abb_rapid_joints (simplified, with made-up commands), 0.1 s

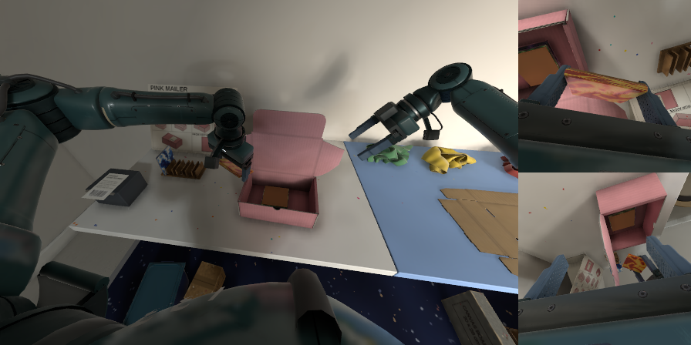R joints 85 33 -67 58 111 -92 -63, 586 -162 223, -6 61 -79, -100 -3 5, 108. L joints 102 42 -100 110 82 -89 47, 473 187 159, 23 16 -96, 33 91 23, 89. Torso joints 360. Base. Head 13 42. Camera 111 19 494, 72 17 -67, 23 -97 0
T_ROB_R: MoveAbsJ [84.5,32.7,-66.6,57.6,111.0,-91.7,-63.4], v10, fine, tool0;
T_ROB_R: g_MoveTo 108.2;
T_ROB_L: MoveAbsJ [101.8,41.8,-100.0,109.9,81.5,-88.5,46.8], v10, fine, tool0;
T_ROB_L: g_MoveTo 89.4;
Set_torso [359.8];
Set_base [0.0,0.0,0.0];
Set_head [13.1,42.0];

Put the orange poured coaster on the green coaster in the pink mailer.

T_ROB_R: MoveAbsJ [84.4,32.8,-66.6,57.7,111.0,-91.5,-63.5], v10, fine, tool0;
T_ROB_L: MoveAbsJ [99.5,38.3,-99.3,112.7,76.5,-85.0,61.4], v300, fine, tool0;
T_ROB_L: g_MoveTo 79.6;
Set_torso [361.3];
Set_base [-0.1,0.0,0.0];
